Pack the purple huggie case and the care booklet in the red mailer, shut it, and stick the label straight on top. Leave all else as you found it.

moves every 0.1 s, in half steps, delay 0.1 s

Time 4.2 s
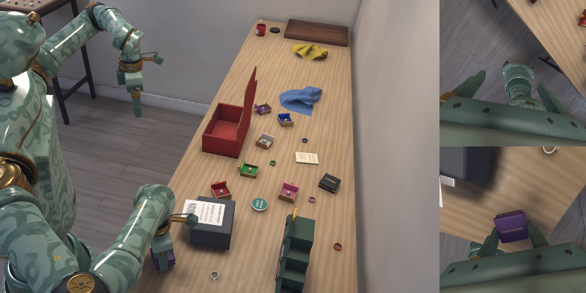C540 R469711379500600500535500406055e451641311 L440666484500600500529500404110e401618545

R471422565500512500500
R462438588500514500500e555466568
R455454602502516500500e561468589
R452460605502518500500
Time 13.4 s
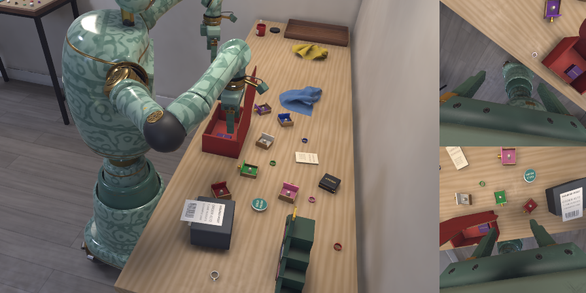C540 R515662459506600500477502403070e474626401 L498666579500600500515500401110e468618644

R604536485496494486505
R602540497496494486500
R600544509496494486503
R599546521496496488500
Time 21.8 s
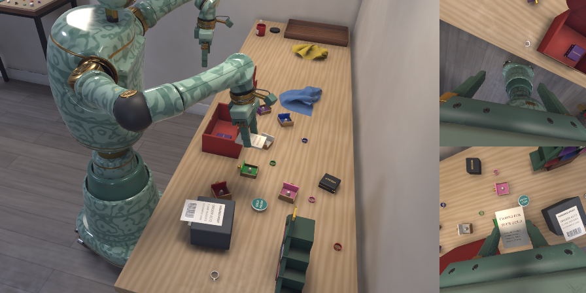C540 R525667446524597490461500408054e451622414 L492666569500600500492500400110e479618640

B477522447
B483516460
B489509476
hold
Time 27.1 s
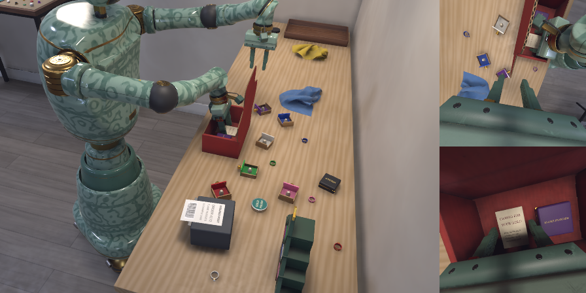C540 R515716523525597493473500404065e463647469 L541662547498600493404500526035e496634600

R498498501
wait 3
R492458502
R487416504
R479392503500502500500
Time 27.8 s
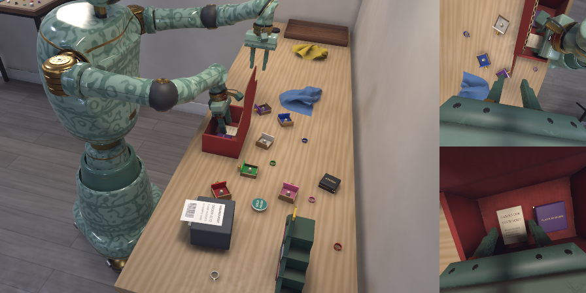C540 R514710523525597493473500404065e463645468 L541662547498600493404500526035e496634600

R474388497503508501495e490438480
R478396464508528503500
R487408431515548504493
R493424408519562507500
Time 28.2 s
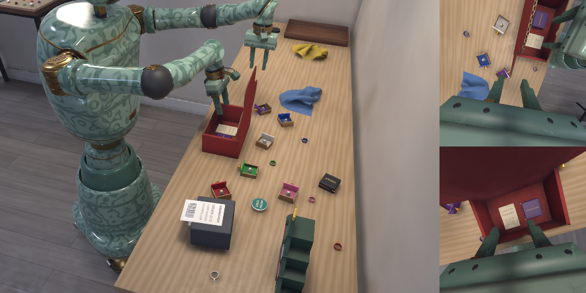C540 R510687519523597494460504409055e460631463 L541662547498600493404500526035e496634600

R496434395520568508494
R496440391518574509500
R495442393519580511494
R500442402517584512500
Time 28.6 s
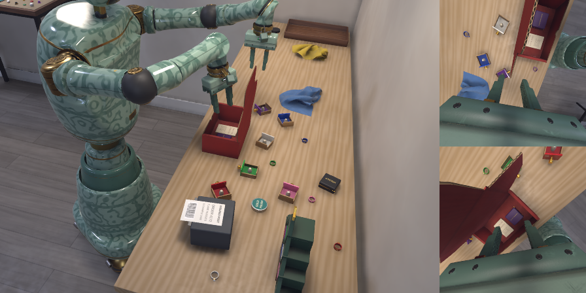C540 R509675499516599498424511436049e452625447 L541662547498600493404500526035e496634600

R512444414515588513494
R540444427511588514500
R564450438510580515500
R552480460505556511500
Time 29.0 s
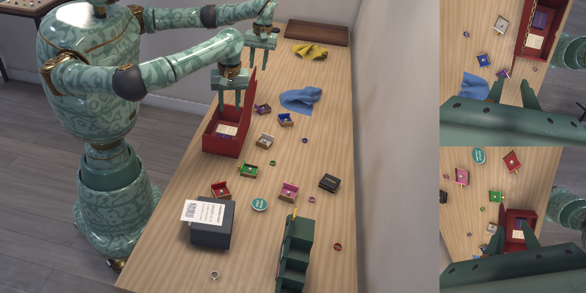C540 R515661479504600503400504505037e449621444 L541662547498600493404500526035e496634600

R529512477502530504500
R513520489500512500500
R505510496500504500497
R502502499497502499497
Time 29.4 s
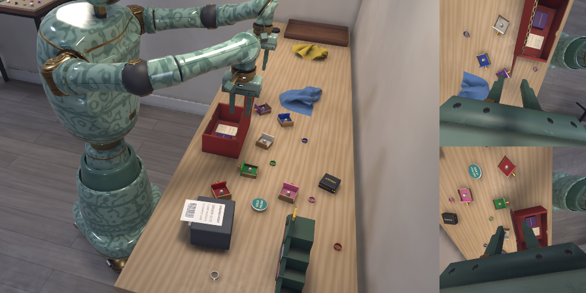C540 R521662474501600506403500526037e453621450 L541662547498600493404500526035e496634600

hold
hold
R498498501
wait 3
R498508505502498499500 L498508510500496500500
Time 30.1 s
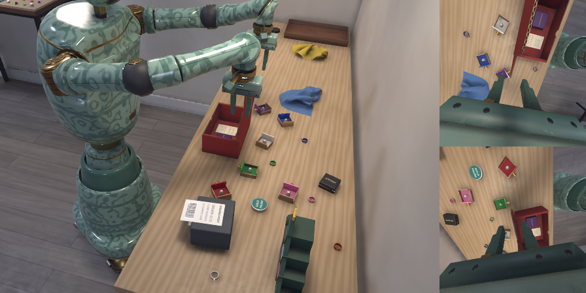C540 R521662474502600504404500526034e453621450 L541662547498600493404500526035e496634600

R495518509 L497520517500494500500
R496534506500498500500 L498534514500496500500
R499546503e505534491 L498544505
R500552500 L497552499
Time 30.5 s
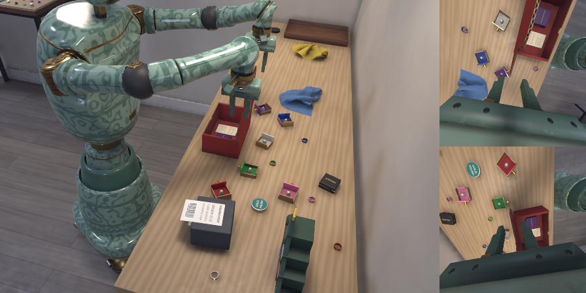C540 R521666475502600505403501525034e453623449 L541666550499600493403500523035e497637603

R497550499500500500493 L499550498500500500493
R498538501 L498538501
R498524501500500500467 L499524503500500500465
R498512501 L498512501
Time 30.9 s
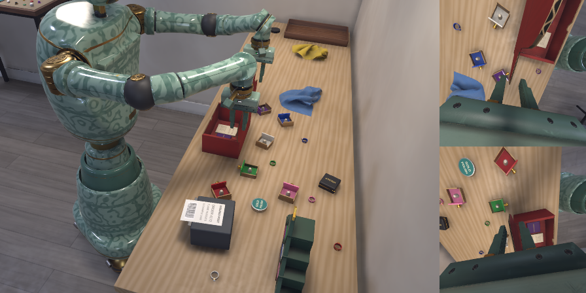C540 R521677475502600505403500525027e453630447 L541677549498600493403500523028e496645604

hold
hold
L500504500
hold
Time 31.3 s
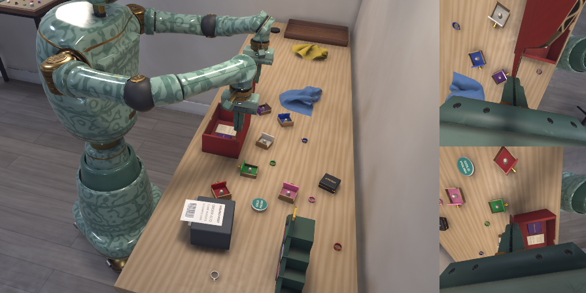C540 R521678475502600505403501525002e453631447 L541678550499600493403501523002e496646605

R497504499501502502500 L498504501500496500500
R490504503498516501500 L491504500500482500500
R483504506498536501500 L483504502501464502500
R478504510497550504500 L476504501501450502500
R474504515495558504500 L471504499501440502500
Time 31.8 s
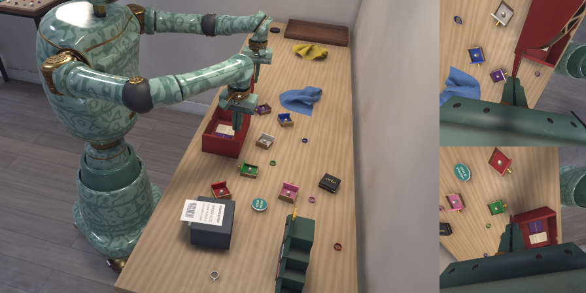C540 R519678476503600504408501538002e452632445 L539678550500600493401501510002e496645607

R472504520495566504500 L468504493499432503500
R475504526495572504500 L466504490499426503500e499486516
R477502531495576507500 L468504484500422504500e499484507
R482502536497576508500 L471504481500422504500
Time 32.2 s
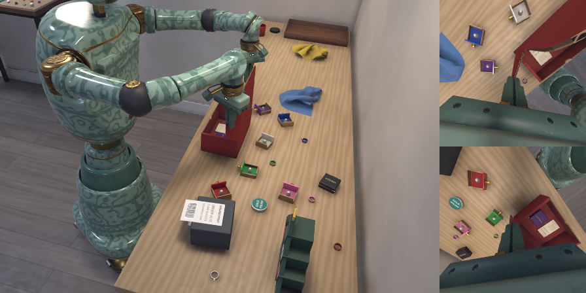C540 R515678479502600501431501572002e451633443 L533678549504600493405501469002e496642613

R487504537496576506500 L473504477499424503500
R490506538498572505500 L475506476498426501500
R489510537498566496500e509528509 L475510476494432492500
R486514536498560487500 L474516479492438484500
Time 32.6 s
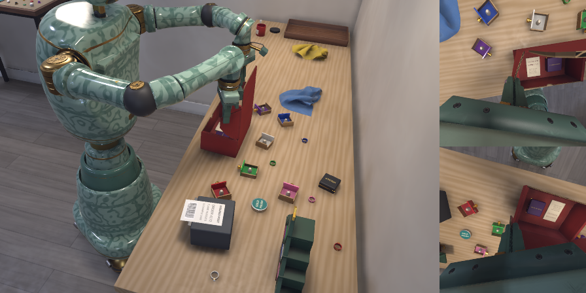C540 R511678486498600500488500599003e453635446 L526678544507600496442501418002e496636612

R483518530499550479500 L472520484489450477500
R484522526498536472500 L475524490486462471500
R482526518496520469500e480528472 L477526498487478468500e498520523
R480528510494506465500e475512466 L479528503490492465500
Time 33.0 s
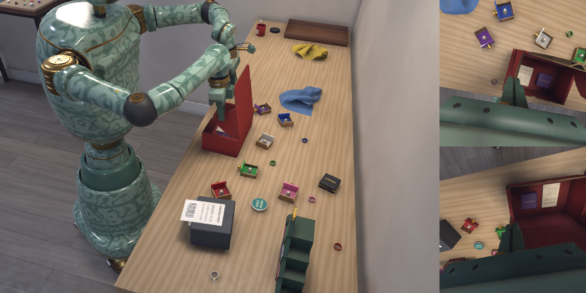C540 R508681493515599496525500597002e452642443 L521681540528596493477500403002e495635615

R478532506492500464500e475502467 L483530506492498464500
R480532505492500464500e481496474 L483530506492498464500
R484530503493500468500e483494479 L487530504492500466500
R486528502494498469500e489496486 L490528503493500468500
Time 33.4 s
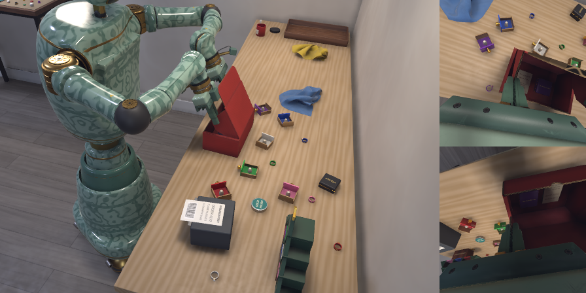C540 R504687494542590488528500596003e447643437 L517687541554583487480498402002e495641620

R488526503496498473500e494492492 L493524503493498472500
R490522503497498479500e496488495 L495520503496498478500
R492512502499498489500e496492497 L501510502498498487500
R494506501e496498497
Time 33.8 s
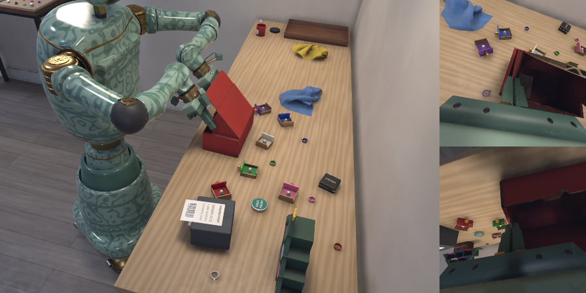C540 R502692494560578484528498596003e446641436 L515693541570569483479497402002e494648620

hold
hold
R500500500500500500500
hold
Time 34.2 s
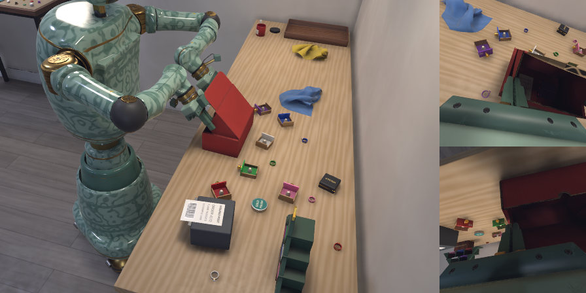C540 R502693495561577483528498596003e446640436 L514693541571568482478497402002e494648620

hold
hold
R500500500500500500500
hold
hold
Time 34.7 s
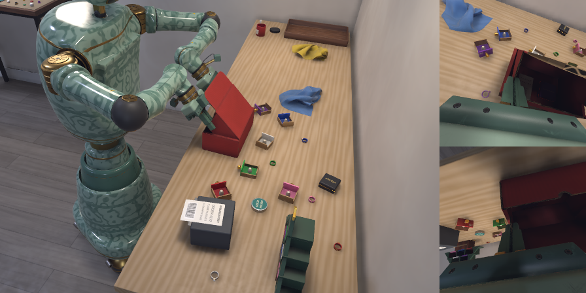C540 R502693495561577482529498596003e447639436 L514693541571568482479497402002e494648620

hold
R498500501500498500516
hold
hold
R500498500502500499500
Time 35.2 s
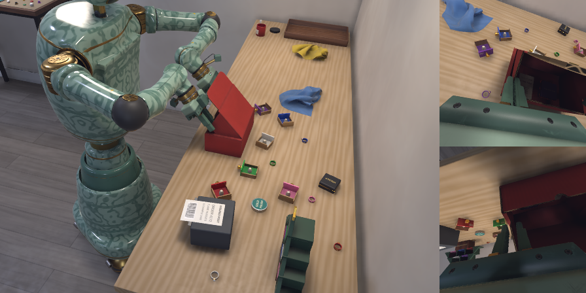C540 R502693495561577482529499596018e447639437 L515693542571568483479497402002e494648620

hold
R494494501500498500500
R486486502500496500500e496476495
R476476505e495456498
